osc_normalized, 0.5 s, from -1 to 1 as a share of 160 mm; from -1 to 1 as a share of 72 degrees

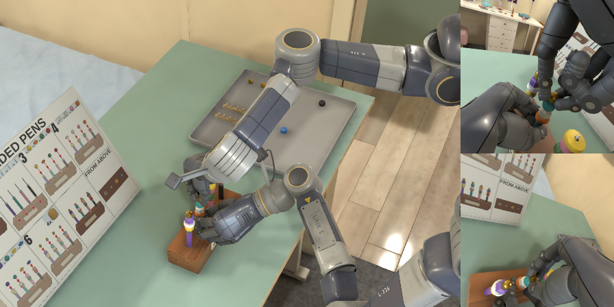R 558 -30 156, 0 0 -100, 56 -83 0, 5, tips 12 36 125, 24 54 126, 6 57 125, -10 41 61, -21 40 55. L 558 -33 86, 74 -36 -57, -43 -90 0, 4, tips 15 -39 124, 21 -57 125, 4 -60 125, -12 -53 122, -27 -55 109. Base. Camera 393 808 1111, 9 -71 -70, -99 -12 0

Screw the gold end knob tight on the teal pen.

[0.001, -0.007, -0.001, -0.002, 0.001, 0.608, 0.62, 0.009, -0.047, 0.002, 0.000, 0.065, -0.001, 0.000, 0.036, -0.001, 0.001, 0.000, 0.011, -0.002, 0.000, 0.013, -0.001, -0.002, 0.001, 0.000, 0.000, 0.000, 1.00, 0.000, 0.000, 0.000, 0.000, 0.000, 0.000, 0.000, 0.000, 0.000, 0.000, 0.000, 0.000, 0.000, 0.000, 0.000, 0.000, 0.000, 0.000]
